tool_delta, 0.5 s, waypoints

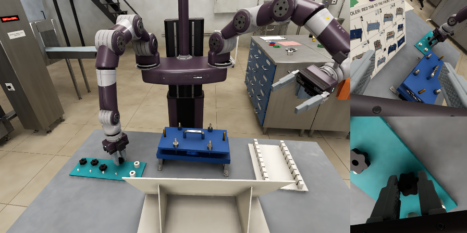R -273 611 648, 0 100 -1, 63 1 77, 28. L 327 278 541, -89 40 -21, -34 -29 90, 94. Base. Camera 651, -2 52 85, 100 4 0

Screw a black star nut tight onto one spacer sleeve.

R469523379500499440472 L500500500
